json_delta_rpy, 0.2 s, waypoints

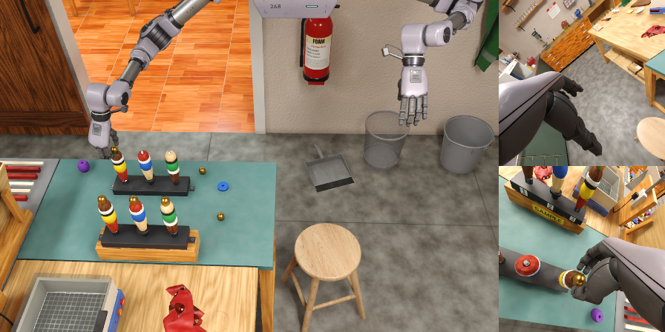R 410 -635 219, -31 7 -95, 93 -21 -32, 33, tips 14 23 124, 23 70 125, 5 71 125, -11 40 66, -27 38 60. L 418 341 433, 0 0 -100, -100 0 0, 96, tips 15 12 123, 26 -105 124, 5 -106 125, -16 -106 122, -40 -102 103. Base. Camera 1634 5 1482, -67 -9 -73, -8 100 -5

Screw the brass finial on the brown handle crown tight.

{"right": {"position": {"x": -1.1, "y": 0.8, "z": -0.1}, "rotation": {"roll": 0.0, "pitch": 0.0, "yaw": 26.8}, "thumb": {"thumb_x": 0.1, "thumb_y": -0.2, "thumb_z": 0.0}, "index": {"index_x": -0.1, "index_y": -0.3, "index_z": 0.3}, "middle": {"middle_x": 0.0, "middle_y": -0.2, "middle_z": -0.3}, "ring": {"ring_x": -0.2, "ring_y": 0.2, "ring_z": -0.3}, "little": {"little_x": 0.0, "little_y": 0.0, "little_z": 0.1}}, "left": {"position": {"x": 0.0, "y": 0.0, "z": 0.1}}, "base": {"forward": 0.0, "left": -0.2, "turn_left": 0.0}}
